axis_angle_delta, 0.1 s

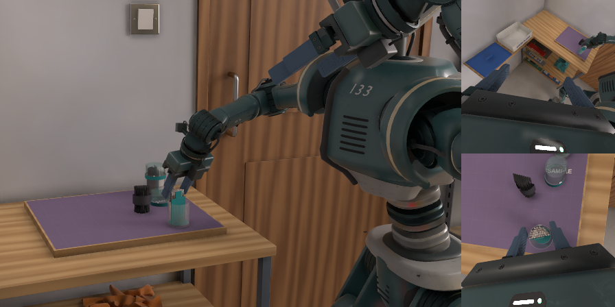R 371 -422 102, 25 -45 -86, -87 -49 0, 45. L 340 363 498, 53 -61 -59, -76 -65 -2, 110. Base. Camera 653 1216 608, -24 -94 -24, -97 24 3

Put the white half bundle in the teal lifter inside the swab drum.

right position: 0.0 0.0 -0.6; gripper: 4.2
base: 0.0 0.0 0.0
